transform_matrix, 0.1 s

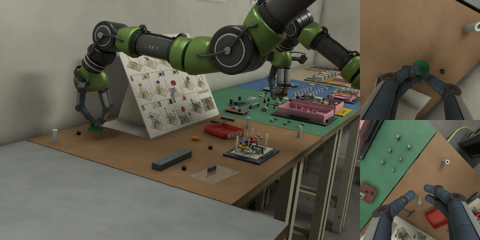R 403 -289 118, 0 0 -100, -71 71 0, 18, tips 0 -18 146, 12 16 146, -12 17 147. L 720 196 49, -7 -16 -98, 94 31 -12, 0, tips 0 8 145, 12 -9 147, -12 -4 146. Base. Camera -87 1169 391, 48 -84 -25, -86 -51 9
right matrix: -0.709 -0.705 -0.004 0.403 -0.705 0.709 -0.002 -0.289 0.005 0.001 -1.000 0.118; gripper: 0.018; thumb: 0.000 -0.018 0.146; index: 0.012 0.016 0.146; middle: -0.012 0.017 0.147
left matrix: -0.326 0.943 -0.072 0.720 0.936 0.311 -0.163 0.196 -0.131 -0.121 -0.984 0.049; gripper: 0.000; thumb: 0.000 0.008 0.145; index: 0.012 -0.009 0.147; middle: -0.012 -0.004 0.146
base: 0.000 0.000 0.000

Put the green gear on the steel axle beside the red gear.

right index: 0.012 0.017 0.146; middle: -0.012 0.016 0.147
left matrix: -0.318 0.945 -0.075 0.715 0.939 0.303 -0.162 0.193 -0.131 -0.122 -0.984 0.058; thumb: 0.000 0.005 0.144; index: 0.012 -0.002 0.145
